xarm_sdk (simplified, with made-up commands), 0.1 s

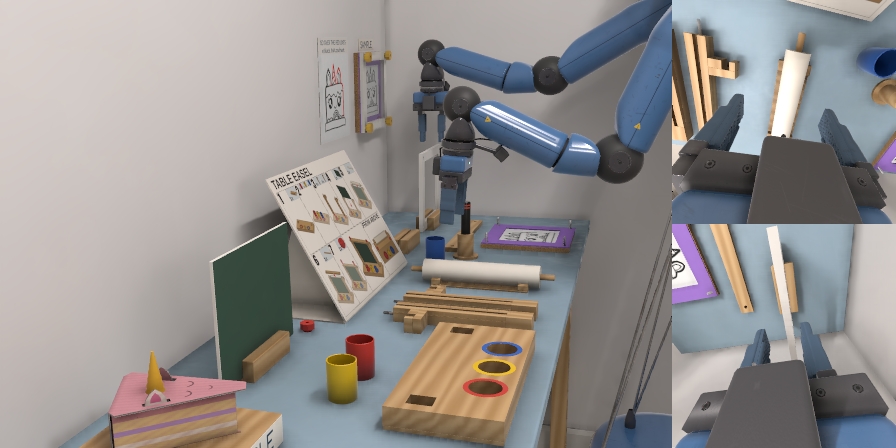R 695 -268 248, 0 0 -100, 100 2 0, 40. L 524 272 156, 8 1 -100, 0 -100 -1, 94. Base. Camera 183 1884 505, 34 -91 -22, -94 -34 -3
right.set_servo_cartesian([695.0, -268.1, 248.3, 180.0, 0.0, 91.0])
right.set_gripper_position(360)
left.set_servo_cartesian([524.2, 271.6, 155.5, -179.3, -4.7, -0.2])
left.set_gripper_position(850)
base.move(0.0, 0.0, 0.0)

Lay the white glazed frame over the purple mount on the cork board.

right.set_servo_cartesian([696.4, -267.9, 247.1, 180.1, 0.0, 91.0])
left.set_servo_cartesian([525.5, 271.7, 154.6, -179.3, -4.6, -0.2])
base.move(0.5, 0.1, 0.0)
